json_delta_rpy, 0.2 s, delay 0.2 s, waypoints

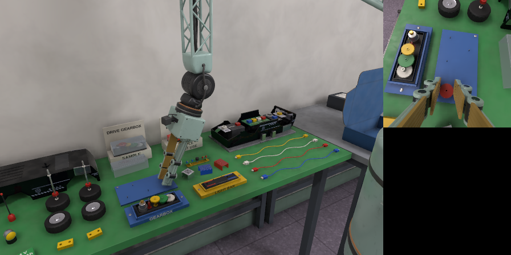R 581 395 840, 0 40 -92, 100 -1 0, 30. Camera -132 631 1362, 82 -40 -41, -45 -89 -4

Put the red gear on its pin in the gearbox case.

{"arm": {"position": {"x": -19.2, "y": 18.7, "z": 48.3}, "grip": 0.00}}
